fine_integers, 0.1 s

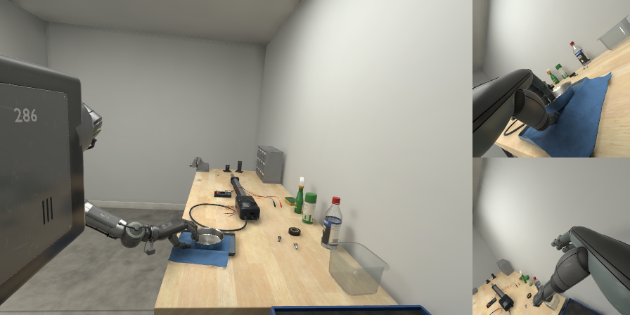R 719 -55 813, -8 88 -47, 93 23 29, 114, tips 18 -13 147, 25 124 148, 5 125 149, -15 125 145, -33 123 122. L 311 659 37, 58 36 -73, -65 -34 -68, 22, tips 18 -36 148, 25 -76 149, 5 -76 149, -15 -82 144, -33 -79 130. Camera 372 -270 575, 11 98 -17, 99 -9 8
71857,-5535,81325,-12249,-18921,-10741,11420,1775,-1265,14699,2509,12407,14843,470,12464,14914,-1493,12507,14473,-3342,12295,12239,31139,65899,3725,-20980,12414,-4413,2177,1806,-3618,14757,2472,-7570,14940,513,-7580,14905,-1454,-8235,14423,-3300,-7882,13034

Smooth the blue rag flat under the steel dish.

71844,-5552,81335,-12236,-18922,-10761,11420,1774,-1264,14699,2510,12407,14843,469,12464,14914,-1494,12507,14473,-3342,12295,12239,31149,65887,3764,-20979,12416,-4411,2327,1813,-3454,14758,2472,-7602,14935,511,-7684,14903,-1455,-8050,14517,-3296,-7986,13033
